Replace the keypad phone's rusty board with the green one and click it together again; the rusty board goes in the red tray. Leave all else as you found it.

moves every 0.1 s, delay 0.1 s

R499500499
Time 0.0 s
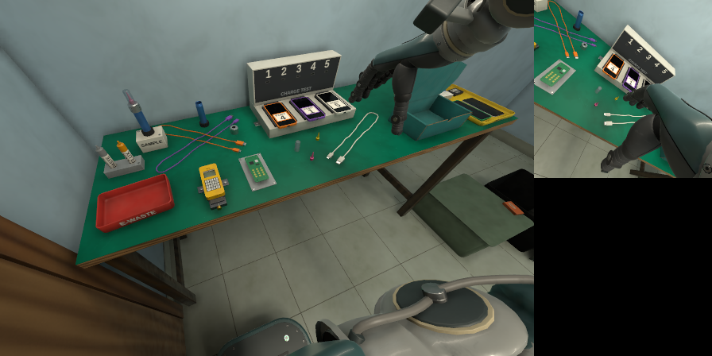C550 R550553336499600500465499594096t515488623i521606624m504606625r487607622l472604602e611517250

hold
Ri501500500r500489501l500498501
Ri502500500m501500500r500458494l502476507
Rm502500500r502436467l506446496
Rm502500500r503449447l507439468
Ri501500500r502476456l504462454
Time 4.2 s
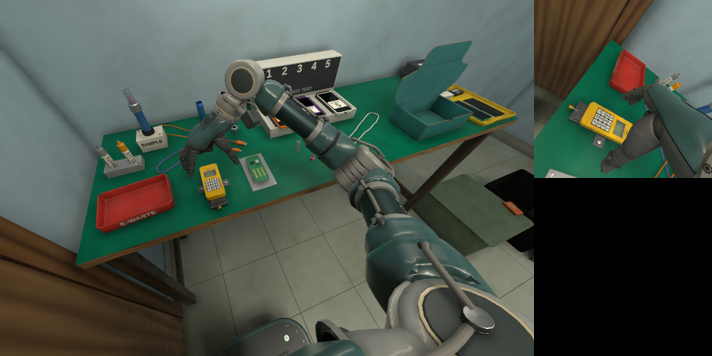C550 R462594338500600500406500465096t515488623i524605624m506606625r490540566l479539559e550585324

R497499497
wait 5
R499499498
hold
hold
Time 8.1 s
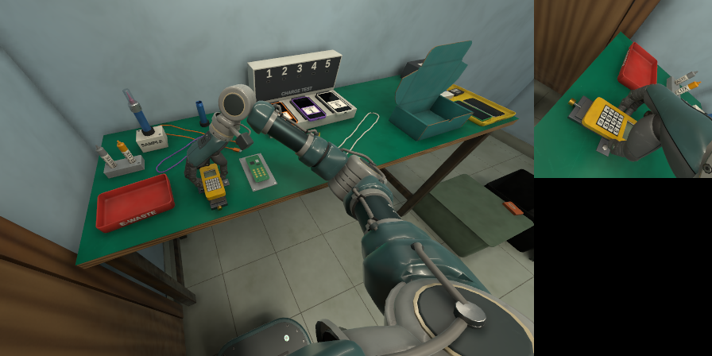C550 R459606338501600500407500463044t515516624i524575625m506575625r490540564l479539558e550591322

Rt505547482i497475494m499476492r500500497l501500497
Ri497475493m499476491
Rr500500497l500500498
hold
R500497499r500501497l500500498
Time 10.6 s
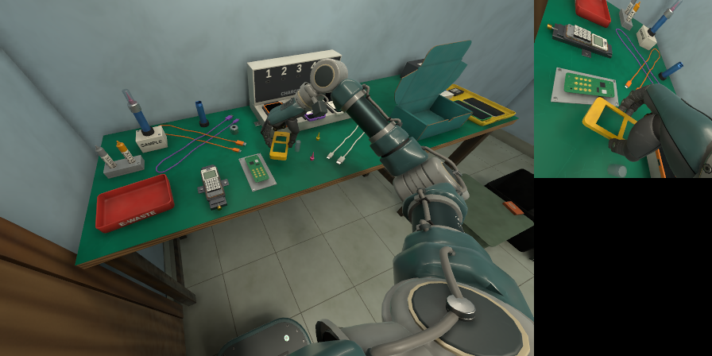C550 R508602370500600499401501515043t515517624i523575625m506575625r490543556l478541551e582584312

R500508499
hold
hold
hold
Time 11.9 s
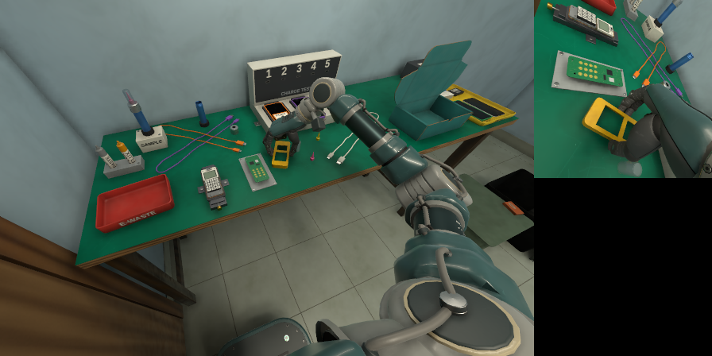C550 R509611370500600499401500515048t515514624i523577625m506577625r490543556l478541551e583586310

Rt500495500i500506500m500505500r500499501l500499501
Rt500490500i501510500m500511500r501497503l501498503
Rt500494500i501508500m500508500r500498506l501498505
Rt500498500i501503500m500504500r500499504
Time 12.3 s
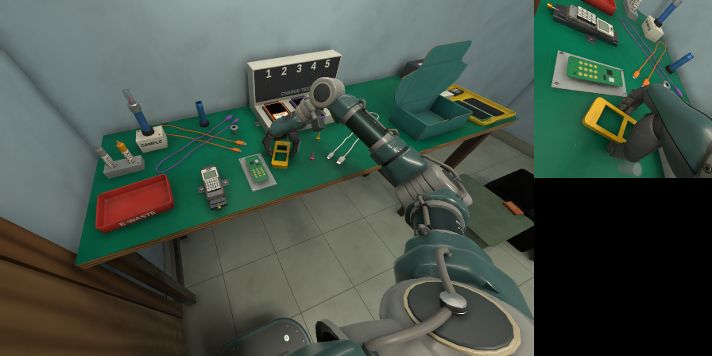C550 R509611370500600499401500515058t515510624i523583625m506582625r490541557l478540552e583586310

Ri500499500r500500503
Rm500498500r500500502l500500502
Rt500501500i500499500r500500502
Rr500500502l500500502
Rr500500502
Rr500500502l501500502
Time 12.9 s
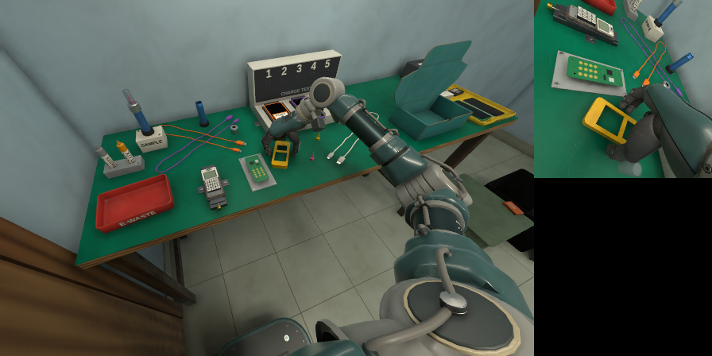C550 R509611370500600499401500515062t515508624i524585625m506585625r490540564l478539558e583586310

R500496499t500494500i500506500m501506500r500500502
R499488499
R499482499t500495500m500505500
R499481498
R500485498
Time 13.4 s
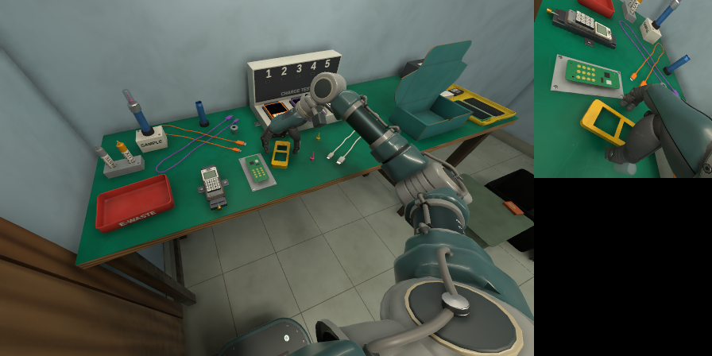C550 R509607370500600499401500515073t515503624i524591625m507591625r490540566l479539559e582585310

hold
hold
hold
hold
R499499499t500499500i499502500m500495499
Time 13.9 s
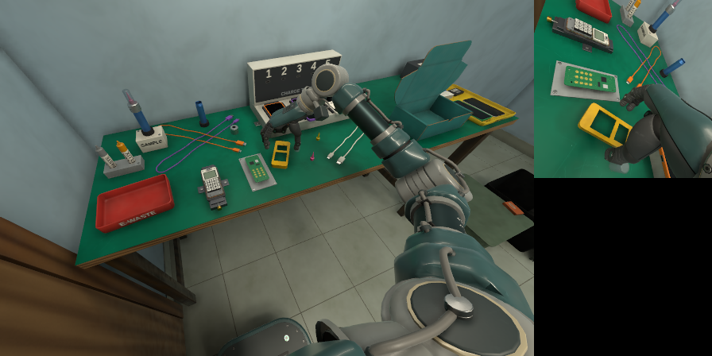C550 R509603370500600499401500515074t515502624i524591625m506591625r490540566l479539559e582584311

Rt500494500i496507500m499477491
Rt500489499i493512499m499457470
Rt500488498i493511498m500461455
Ri495507498
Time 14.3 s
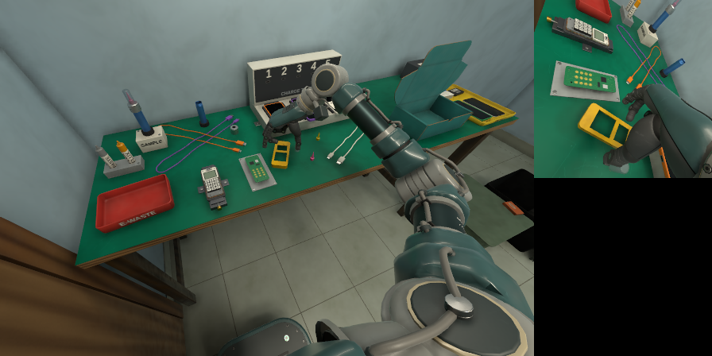C550 R509603370500600499401501515070t515494624i519601625m505556606r490540566l479539559e582584311

hold
Rm501498493
Rm501499495
R499499498t500508502i500492502m500500496
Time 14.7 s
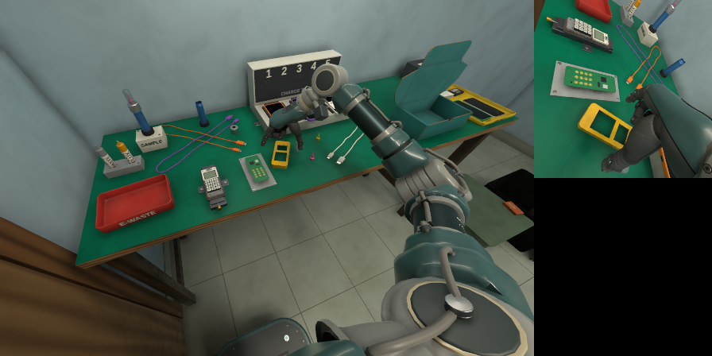C550 R509603370500600499401500515071t515488623i515606623m506543576r490540566l479539559e582584311

R495494495t500514502i500486502
R489489490500499500500t501516499i500483497
R476489481500493500500t500513493i500487493
R465493471500488500500t500511487i500489486
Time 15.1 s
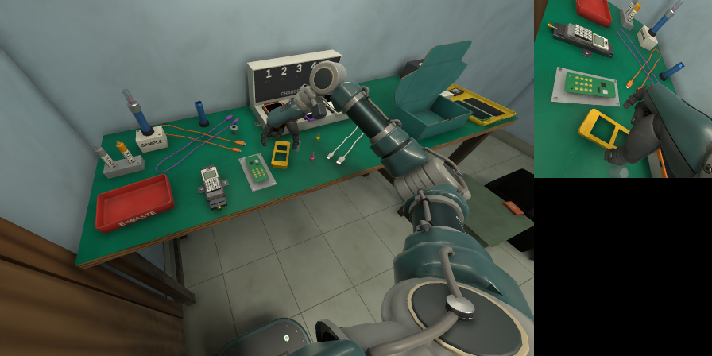C550 R505600367500600499401500511045t515505622i515587622m506544574r490540566l479539559e580583312

R457497464500485500500t501512487i500491490
R455499462500485500500t501515499i502486496m500500498r500500498l500500499
R454500462500485500500t500501497i500499496m501500500r500500501l500500501
R453500462500486500500t500506494i501495494r500501500l500500499
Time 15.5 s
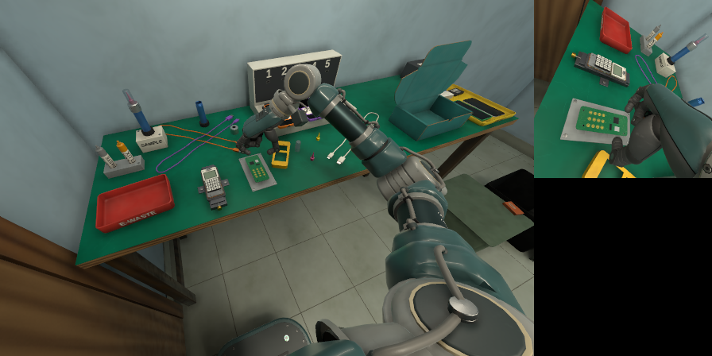C550 R487600353501600500400501491024t516519614i516574612m506544573r490540565l479539559e572586317

R453500462500486500500t501514488i502488490m500500498r500501498l500501498
R454500462500486501500t500498496i500503498m500500501r500500501l501500500
R457504464500485501500r500499501l500500501e469504509
R461508467500486501500m500500502e471506506
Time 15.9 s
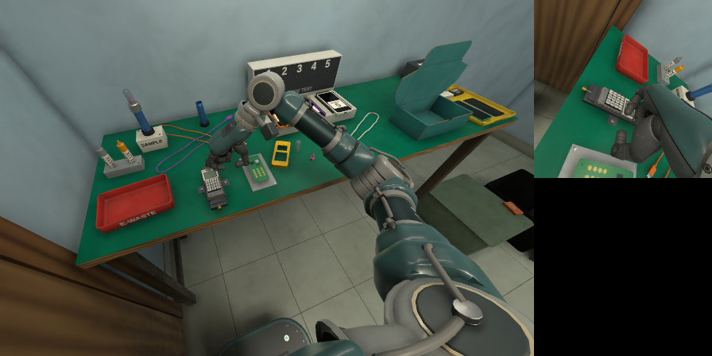C550 R469600338501600500404500471024t516520606i516575607m507544574r490540566l479539559e559589321

R473513477500491500500
R485515487
R495511495
hold
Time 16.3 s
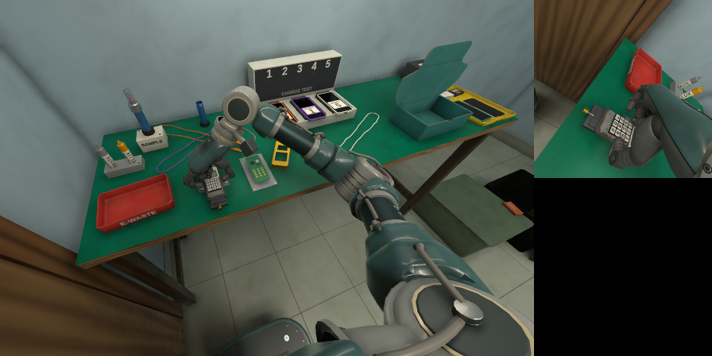C550 R462605332501600500407501463030t516516607i516578607m506544574r490540566l478539559e553591321

hold
hold
R500504499
R500508499
R500510499
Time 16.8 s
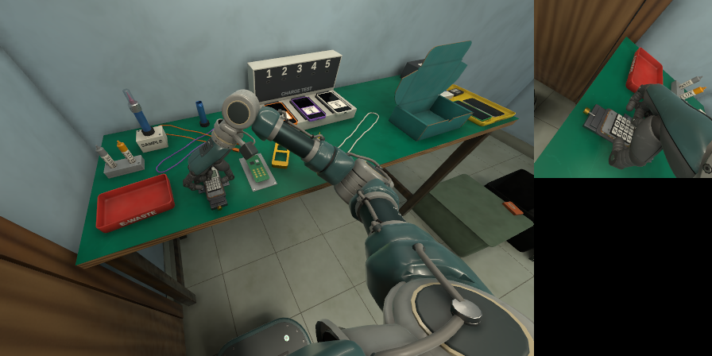C550 R462607332501600500407500464030t516516607i516578607m506544574r490540566l478539559e553592321

R500508500
R500505499
hold
hold
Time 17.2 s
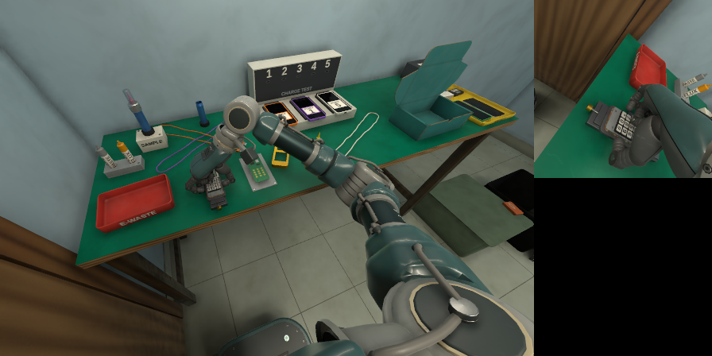C550 R462609332501600500407500464030t516516607i516578607m506544574r490540566l478539559e554594320

Rt500502499i500497500
Rt501505499i501495500
hold
Rt501504500i501495500
Rt500503500i500495500
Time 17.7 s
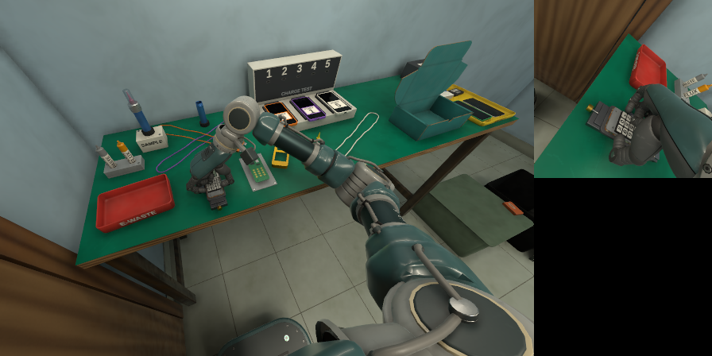C550 R462609332501600500407500464023t517520606i517574607m506544574r490540566l478539559e554594320

Ri500495500
Rt500498500i500499500
Rt500501500i501497499m500500498r500501498l501500499
Rt500502499m500500497r500500497l501500497
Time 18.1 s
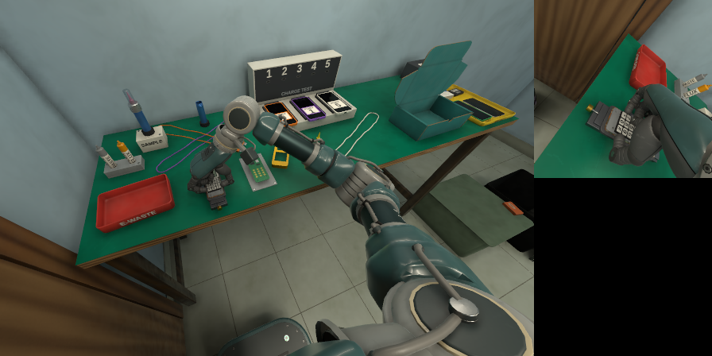C550 R462609332500600500407500464022t517520606i517571608m506544574r490540566l478539559e554594320

Rt500504499i501496499m500500497r500500497
Rt500504499i500495499m500500497r500500497
Rm500500497r500500497l500500498
Rm500500497r500500497l500500498
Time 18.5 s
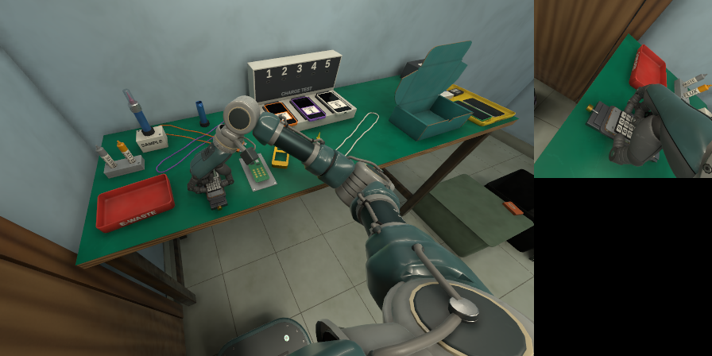C550 R462609332500600500407500464021t517521607i517571608m506544570r490540562l479539556e554594320

Rm500500497r500500497l500500498
R499499499m500500497l500501498
R499496499
R499492499m500501497r500501499l500501498
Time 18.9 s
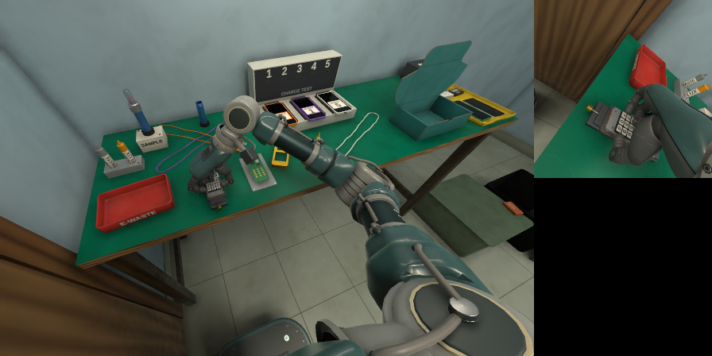C550 R462609332501600500407500464021t517521607i517571608m506544567r490540559l479540554e554594320

R500489499
R505487500
R515485503r499501499l500501500
R529486507
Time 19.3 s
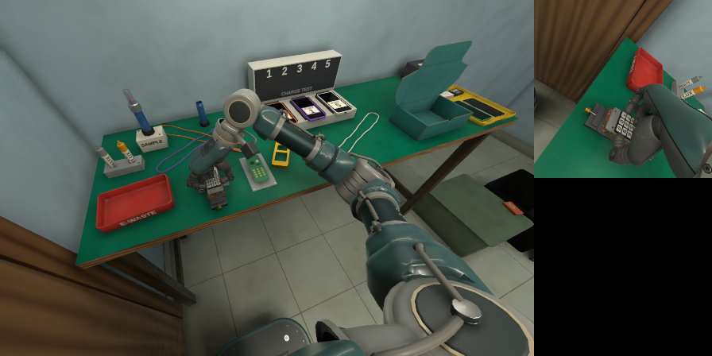C550 R463605332501600500407501463022t517521607i517571608m506545564r491541558l478541552e554592321

R542491509
R550497511
R553499512
R553500512
